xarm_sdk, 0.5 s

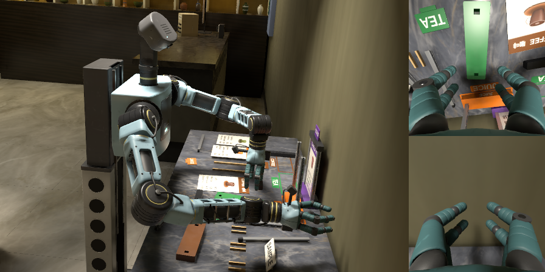R 649 -325 161, 100 -2 -3, -2 -100 1, 33, tips 18 -25 130, 19 25 131, -19 25 131, -19 -25 131. L 449 5 106, 0 0 -100, 20 98 0, 70, tips 19 43 131, 19 -43 131, -19 -43 131, -19 43 131. Base. Camera 368 -1430 782, -7 94 -34, 99 10 5
right.set_servo_cartesian([649.3, -324.7, 161.4, 161.3, -88.3, 17.6])
right.set_gripper_position(252)
right.move_thumb(18.4, -24.5, 130.5)
right.move_index(18.6, 24.8, 130.6)
right.move_middle(-18.6, 24.7, 131.0)
right.move_ring(-18.6, -24.5, 131.0)
left.set_servo_cartesian([449.0, 5.0, 106.2, -179.9, 0.0, 168.6])
left.set_gripper_position(533)
left.move_thumb(18.9, 43.0, 131.2)
left.move_index(18.6, -43.2, 131.3)
left.move_middle(-18.6, -43.0, 131.3)
left.move_ring(-18.6, 42.9, 131.2)
base.move(0.0, 0.0, 0.0)

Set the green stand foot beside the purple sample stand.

right.set_servo_cartesian([649.4, -324.7, 161.4, 159.4, -88.3, 19.6])
right.set_gripper_position(254)
right.move_thumb(18.4, -24.7, 130.5)
right.move_index(18.6, 25.5, 130.5)
right.move_middle(-18.6, 24.6, 131.0)
right.move_ring(-18.6, -24.3, 130.5)
left.set_servo_cartesian([448.4, 3.8, 53.6, -179.9, -0.1, 168.7])
left.set_gripper_position(531)
left.move_thumb(18.9, 43.2, 131.2)
left.move_index(18.6, -43.4, 130.5)
left.move_middle(-18.6, -43.5, 131.3)
left.move_ring(-18.6, 43.0, 130.4)
base.move(0.0, 0.1, 0.0)
